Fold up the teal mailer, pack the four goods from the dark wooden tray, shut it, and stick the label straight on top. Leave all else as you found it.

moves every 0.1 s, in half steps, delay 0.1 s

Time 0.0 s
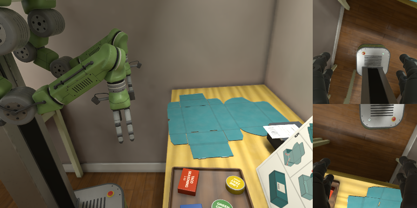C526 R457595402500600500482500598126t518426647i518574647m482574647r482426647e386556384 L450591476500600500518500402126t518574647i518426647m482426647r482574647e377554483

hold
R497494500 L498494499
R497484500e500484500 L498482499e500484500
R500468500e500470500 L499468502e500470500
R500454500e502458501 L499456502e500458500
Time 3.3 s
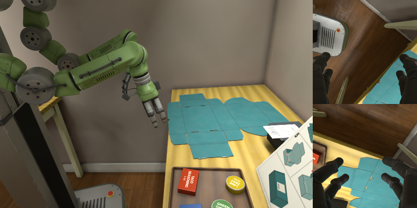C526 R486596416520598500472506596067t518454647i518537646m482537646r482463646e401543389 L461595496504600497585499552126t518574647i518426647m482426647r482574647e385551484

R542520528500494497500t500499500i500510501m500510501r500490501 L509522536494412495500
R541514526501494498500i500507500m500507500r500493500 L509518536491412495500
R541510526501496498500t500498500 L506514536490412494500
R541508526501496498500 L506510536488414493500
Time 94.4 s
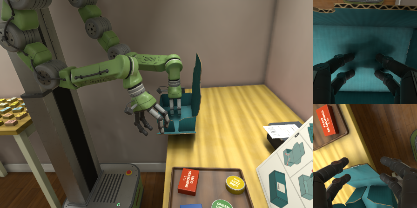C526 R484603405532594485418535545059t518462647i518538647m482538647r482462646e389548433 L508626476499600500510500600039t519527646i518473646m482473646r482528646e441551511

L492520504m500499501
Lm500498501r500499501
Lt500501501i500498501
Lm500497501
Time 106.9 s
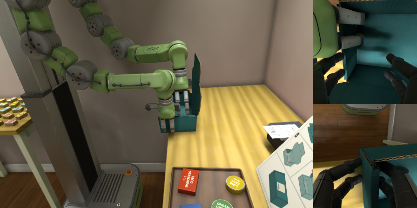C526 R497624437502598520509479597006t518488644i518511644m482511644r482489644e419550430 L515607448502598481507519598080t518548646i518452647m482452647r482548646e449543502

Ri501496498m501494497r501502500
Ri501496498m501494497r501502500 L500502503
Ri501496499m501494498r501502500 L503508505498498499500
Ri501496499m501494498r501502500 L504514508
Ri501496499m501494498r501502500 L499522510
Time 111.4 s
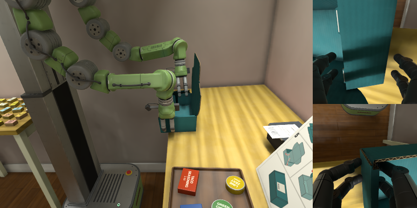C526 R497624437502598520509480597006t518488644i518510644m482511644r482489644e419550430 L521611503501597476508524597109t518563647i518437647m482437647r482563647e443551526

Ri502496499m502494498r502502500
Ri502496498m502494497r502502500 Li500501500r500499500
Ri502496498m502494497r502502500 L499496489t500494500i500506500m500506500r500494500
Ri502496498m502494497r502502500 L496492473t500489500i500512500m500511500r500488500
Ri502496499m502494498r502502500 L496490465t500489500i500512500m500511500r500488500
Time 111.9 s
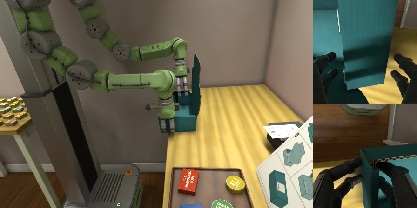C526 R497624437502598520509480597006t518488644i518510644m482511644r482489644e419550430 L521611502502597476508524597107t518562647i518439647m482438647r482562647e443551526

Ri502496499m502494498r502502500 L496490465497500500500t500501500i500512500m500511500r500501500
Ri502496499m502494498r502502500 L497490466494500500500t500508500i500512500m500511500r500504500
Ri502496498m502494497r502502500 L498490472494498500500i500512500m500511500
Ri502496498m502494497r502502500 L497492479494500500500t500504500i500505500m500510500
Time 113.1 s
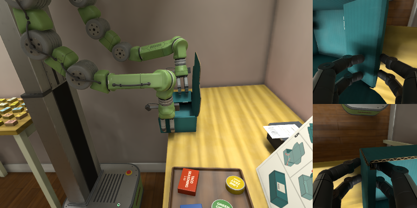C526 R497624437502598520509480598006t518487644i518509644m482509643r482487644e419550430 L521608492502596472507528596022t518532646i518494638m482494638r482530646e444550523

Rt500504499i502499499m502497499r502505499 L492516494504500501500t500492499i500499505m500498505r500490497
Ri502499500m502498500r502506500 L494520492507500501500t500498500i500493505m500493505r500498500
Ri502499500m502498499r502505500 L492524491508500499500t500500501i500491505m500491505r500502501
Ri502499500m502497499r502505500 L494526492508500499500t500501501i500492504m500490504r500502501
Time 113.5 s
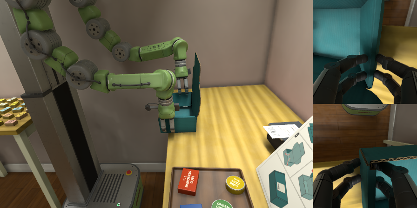C526 R497624437502598520509480598007t518486644i518509643m482509643r482487644e419550430 L521610493502597476507524597014t518527645i518497641m482496641r482527645e444550523

Ri502498499m502497498r502505499 L492526494510500501500t500500501i500494502m500491503r500502500
Ri502498499m502497498r502505499 L491528495507500501500t500501501i500495502r500503501
Ri502498499m502497498r502505499 Lt500501501m500495502r500503501
Ri502498499m502496498r502504499 Li500496501m500496501
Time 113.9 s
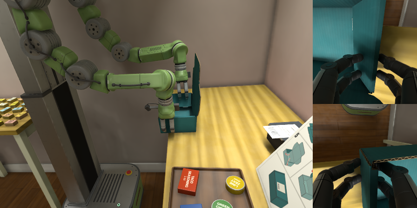C526 R497624437502598520509480597007t518487644i518510644m482510643r482487644e420550430 L521614492503598483508517598026t518531646i518489644m482486645r482531646e444550521

Ri502498499m502496499r502504500 Li500496501m500497501r500502500
Ri502497499m502496499r502504500 Lt501500500i500496501r500502500
Ri502497499m502496499r502504500 Lm500498501
Ri502498499m502496498r502504499 L497504500500500500500m500499500
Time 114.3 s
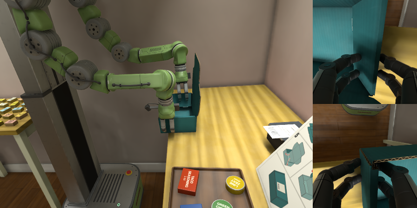C526 R497624437502598520510480597007t518487644i518510644m482510644r482488644e419550430 L520615492503598483508517598031t518532647i518485645m482482646r482533646e444550521

Ri502498499m502496498r502504499 L497510503t500499500i500500501
Ri502498499m502496498r502504499 L498518506t499500500i500501500m500501500r500499500
Ri502497499m502496498r502504499 L498524509r500498500
Ri502497499m502496498r502504499 L499522510r500496500
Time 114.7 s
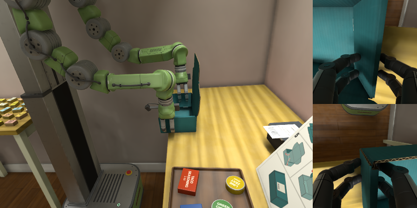C526 R497624437502598520509480597007t518487644i518510644m482510644r482488644e419550430 L520616492503598483508517598032t519533647i518485645m482481646r482534646e444550521

Ri502497499m502496498r502504499 L501520508r500496500
Ri502497499m502496498r502503500 L499520507t500499500r500495500
Ri502497499m502496498r502503500 L498520506t500497500
Ri502497499m502496499r502503500 L498518506t500496500
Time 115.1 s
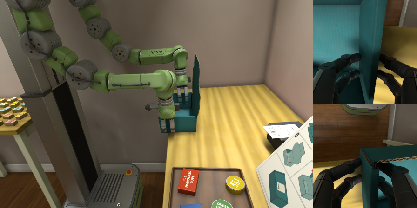C526 R497624437502598520509480597006t518488644i518510644m482510644r482488644e420550430 L521621494502598483508517598031t518533647i518485645m482482646r482530647e444551522

Ri502497499m502496499r502504500 L499512504
Ri502497499m502496499r502504500
Ri502497499m502495498r502504499
Ri502496499m502495498r502503499
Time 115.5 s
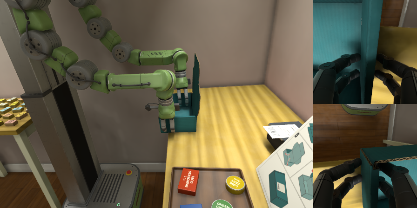C526 R497624437502598520509480597007t518488644i518511644m482510644r482488644e420550430 L521624495503598483508517598028t518529647i518485645m482482646r482528647e444551522

Ri502496499m502495498r502503499 Lt501498500i500497501m500501500r500499500
Ri502496499m502495498r502503500 L499500504t501495500m500504500r500495500
Ri502496499m502495498r502503500 L499500507t500495500
Ri502497498m502495498r502503499 L499500507t500495500i500498501m500499500r500495500
Ri502496498m502495498r502503499 L499500507t500494500m500499500r500495500
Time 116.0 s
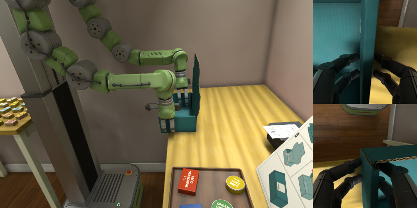C526 R497624437502598520509480597006t518488644i518510645m482510644r482488644e420550430 L521624496503598483508517598025t518524647i518482646m482483647r482523646e444551522

Ri502496498m502495498r502503499 L499498507t500494500r500495500
Ri502496499m502495498r502503500 L499498507t500494500r500495500
Ri502497499m502495498r502503500 L499498507t500494500r500495500
Ri502496499m502495498r502503500 L499498507t500494500r500495500
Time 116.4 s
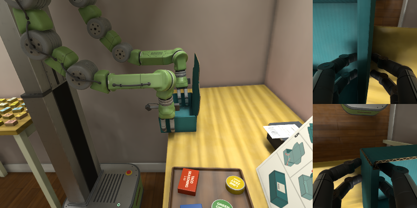C526 R497624437502598520509480597006t518488644i518510644m482510644r482488644e420550430 L521624497503598483508517598021t518518647i518481647m482481647r482518647e444551522

Ri502496499m502495498r502503500 L500496506t500499500r500495500
Ri502496498m502495498r502503499 L499494504497500500500r500495500
Ri502496498m502495498r502503499 L499494504r500495500
Ri502496498m502495498r502503499 L499494504r500498500
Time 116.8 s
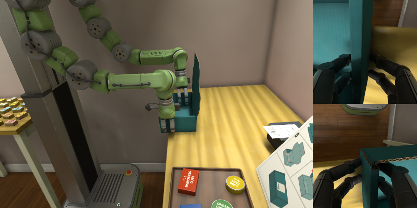C526 R497624437502598520509479597006t518488644i518510644m482510644r482488644e420550430 L521623498502598482508518598019t518516647i518481647m482481647r482513647e444551523

Ri502497499m502495498r502503500 Lt500490496i500512495m500514495r500489495
Ri502497499m502495498r502503500 Lt500481491i500526488m500527487r500477487
Ri502497499m502495498r502503500 Lt500474486i500536480m500537479r500467479
Ri502497499m502496498r502504499 Lt500480489i500528484m500530482
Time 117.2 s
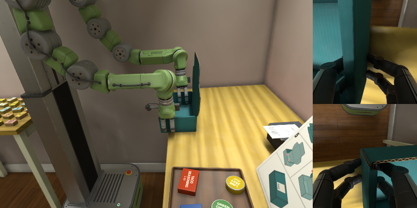C526 R497624437502598520509480597006t518488644i518510644m482510644r482488644e420550430 L521623498503598482508518598004t518509644i518488644m482488645r482508644e444551523

Ri502497499m502496498r502504499 Li500527485m500530483r500471482
Ri502497499m502496498r502504499
Ri502497499m502495498r502503499
Ri502497499m502495499r502503500 L498498499497500500500 B504499500
Ri502497499m502496499r502503500 B512498500
Ri502497499m502496498r502504499 B522496500
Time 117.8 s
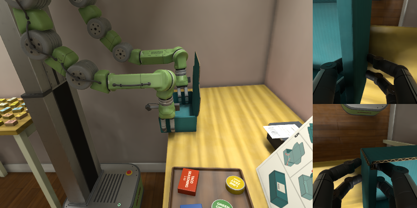C526 R498624437502598520509480597006t518488644i518510644m482510644r482488644e420550430 L521623498503598481508519598004t518508644i518489644m482488645r482507644e444551523

Ri502497499m502496498r502505499 B531495500
Ri502496499m502496498r502506498 Li500528484m500531481r500473484 B539493500
Ri502496499m502497499r502506498 B544492500
Ri502496499m502497499r502506498 B548491500
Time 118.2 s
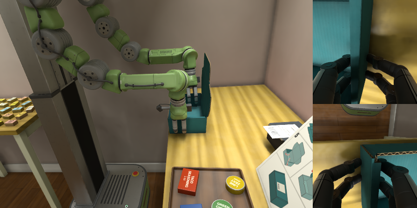C526 R512624433502598520509480597007t518488644i518511645m482510644r482487645e432550426 L536623494503598481508519598003t518508644i518489644m482487645r482506643e457551520

Ri502496498m502497499r502506498 B549491499
Ri502496498m502497499r502506498 B549491499
Ri502496498m502496499r502506498 B546492500
Ri502496498m502496498r502506497 Lm500532481r500474485 B542493500
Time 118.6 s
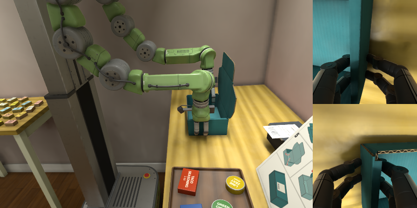C526 R535625425502598520510480597007t518488644i518511644m482510644r482487645e457550418 L559623486502598481508519598003t518508644i518489644m482487645r482506643e482551512

Ri502496498m502496498r502506497 B536494500
Ri502496498m502497498r502506497 B528495500
Ri502496498m502497499r502506498 B519497500
Ri502496498m501497499r502506498 B509498500
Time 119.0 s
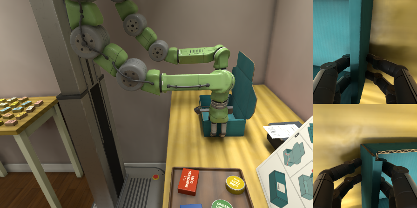C526 R547625422502598520510479597006t518488644i518511644m482510643r482487644e468550415 L571623483502598481508519598003t518508644i518489644m482487645r482506643e492551508

Ri501496498m501497499r502506498
Ri501496499m501496499r501506498
Ri501496498m501496499r501506498 L494500500
Ri501496498m501496499r501506498
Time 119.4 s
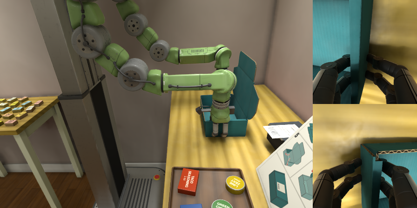C526 R547624421502598520510480597007t518488644i518511644m482510644r482487645e470550415 L571623482502598481508519598003t518508644i518489644m482487645r482506643e494551508

Ri501496499m501497499r501506498
Ri501496499m501497499r501506498
Ri501496499m501497499r501506498 Lt500482490m500532480r500475486
Ri501496498m501497498r501506497
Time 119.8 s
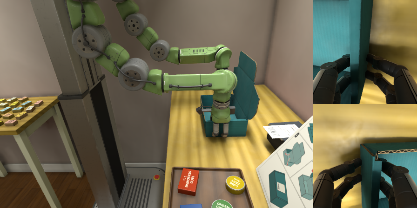C526 R548625421502598520510480597006t518488644i518511644m482510644r482487645e470550415 L572623482502598481508519598003t518508644i518489644m482487645r482506643e495551508

Ri501496498m501497498r501506497
Rt500502499i501496498m501497499r501506498 L497498500500500500500t500483491m500531481r500476487
Rt500501500i501498500m501499500r501503500 L499502502499502502500t500487494i500522489m500526486r500482491
Rt500499500i500500501m500500501r500500501 L499506502496504502500t500490496i500518492m500521489r500486494
Ri500501500m500501500r500499500 L499508502t500492497i500515493m500518491r500489496
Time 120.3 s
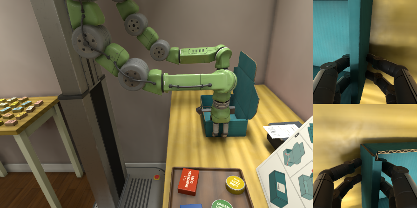C526 R548624421502598520510480597007t518488644i518511645m482510644r482487645e470550415 L572623482502598480509519598004t518508644i518488644m482487645r482506643e495551508

Rt500498500i500502500m500502500r500498500 Lt500494497i500513494m500516492r500491497
Rt500498500i500503500m500503500r500498500 Lt500495498i500512495m500514493r500493498
Rt500496500i500504500m500504500r500496500 Li500511496m500514494r500494499
Rt500491501i500511500m500510501r500491500 Lt500496499i500510496m500513494r500495499
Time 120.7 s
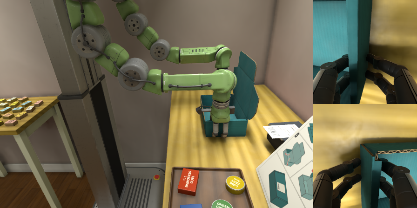C526 R548624422502598520509479597012t518485644i518513645m482513644r482485645e470550415 L572623482501598479510521597005t518508644i518488644m482487645r482507644e496550508

Rt500491502i500511501m500511502r500491501 L497508500m500512495
Rt500493502m500510502r500493501 Lt500496499i500509496r500495499
Rt501496501i500505501r500496501
Lt500496499r500496500
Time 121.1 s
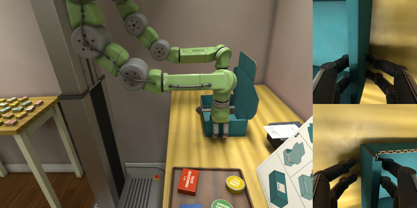C526 R548624422502598520509479597032t518476646i518524646m482524646r482476646e470550415 L572623482502598479510521597005t518509645i518488645m482487645r482507644e496550508

hold
Rr500499500 Li500508497
hold
R503492500496502499500t500494500i500506500m500506500r500494500
R511474499484504497500t500488500i500511500m500512500r500489500
R514454499477504496500t500484500i500516500m500516500r500484500
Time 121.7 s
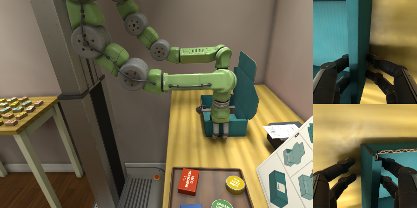C526 R548624421503598519510481598037t519474646i518526646m482526646r482474646e470550415 L572623482501598479510520597005t518509645i518488645m482487645r482507644e496550508

R513440500477504499500t500483500i500518500m500518500r500482500
R510430501483502504500
R507424501488500508500i500508500
R505434519494500508500
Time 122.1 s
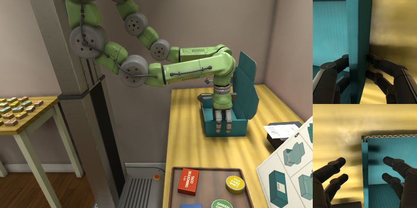C526 R551612421503600504512496599074t519454646i518545646m482545647r482455647e471547417 L572623482502598479510521597005t518509645i518488645m482487645r482507644e496550508

R501462561502500504500
R500486594510500501500
R499494604513500500500
R501498605514500499500
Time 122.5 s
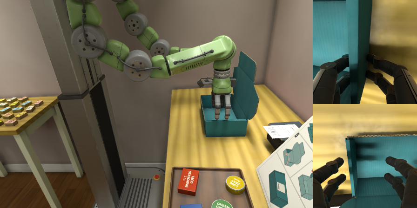C526 R551602432501600504513496599079t519453646i518548646m482547646r482453647e474545420 L572623482501598479510520597005t518509645i518488645m482487645r482507644e496550508

R502504603517500499500
R503512599518500497500
R504516595518500497500
R504516582515500497500
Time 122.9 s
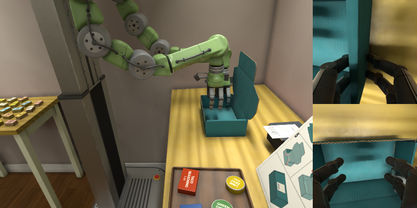C526 R552603455502599515513485598079t519453646i518548646m482547646r482452647e476545426 L572623482501598479510520597005t518509645i518488645m482487645r482507644e496550508

R506514568511500499500
R505512546
R502506520
R499502504
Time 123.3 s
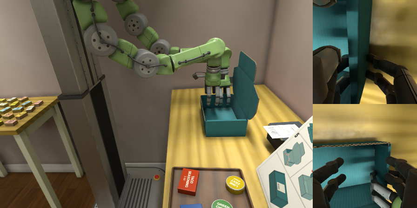C526 R553606470502598522512478597079t519453646i518548646m482547646r482452647e479546430 L572623482501598479510521597005t518509645i518488645m482487645r482507644e496550508

R498500499501500498500
hold
hold
hold
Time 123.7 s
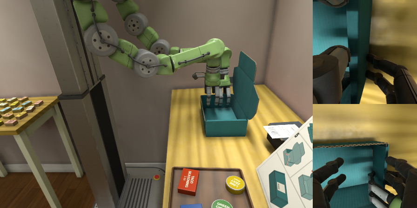C526 R553607471503597522512478597079t519453646i518548646m482547646r482452647e479546430 L572623482502598479510521597005t518509645i518488645m482487645r482507644e496550508

hold
R500500497
hold
hold
R498500499
hold
hold
Li500509496
L497506500
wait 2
R498510499
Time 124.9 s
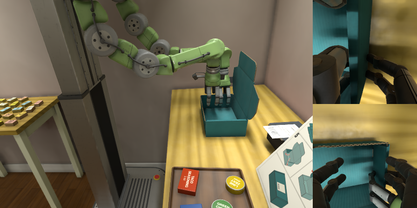C526 R553607470503597522512478597079t519453646i518548646m482547646r482452647e479546430 L572623482501598479510521597005t518509645i518488645m482487645r482507644e496550508

R495522496
R494526495
R492528491
R488538490
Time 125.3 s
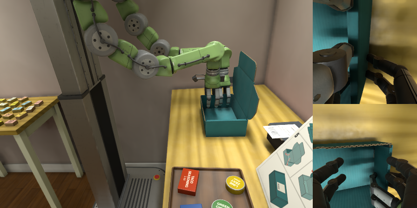C526 R553609470503597523512477596081t519453646i518550646m482549646r482452647e478547429 L572623482502598479510520597005t518509645i518488645m482487645r482507644e496550508

R486546488i500496501m500496501
R483550489i500493502m500493502
R482552490i500489503m500489502
R482548493i500484504m500485503 L498506499
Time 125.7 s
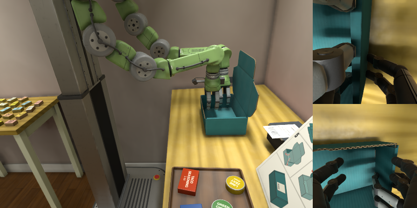C526 R552611469505596528512472595090t519453646i518559644m482559645r482452647e477548427 L572623483502598480510520597005t518509645i518488645m482487645r482508644e496550508

Ri500479504m500480503
Ri500475504m500476503
Ri500472504m500473503
Ri500470503m500471502
